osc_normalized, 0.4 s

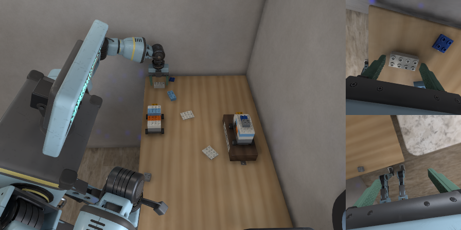R 377 -211 295, 0 0 -100, 0 -100 0, 110. L 352 687 28, 0 -1 -100, 100 7 0, 79. Base. Camera 502 -498 1066, -4 67 -74, 100 6 0

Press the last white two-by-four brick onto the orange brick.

[0.000, 0.000, 0.000, 0.000, 0.000, 0.000, -1.00, 0.000, 0.004, -0.050, 0.000, 0.000, 0.000, 0.25, 0.000, 0.000, 0.000]
